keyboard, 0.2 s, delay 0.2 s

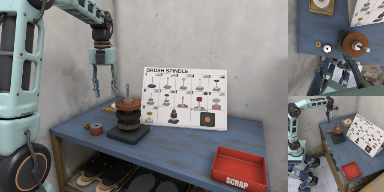R -160 240 769, 0 100 1, 100 0 -6, 55. Base. Camera 443, 0 31 95, 100 0 0

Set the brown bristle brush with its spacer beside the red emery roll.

> d26 r1 s10 e7
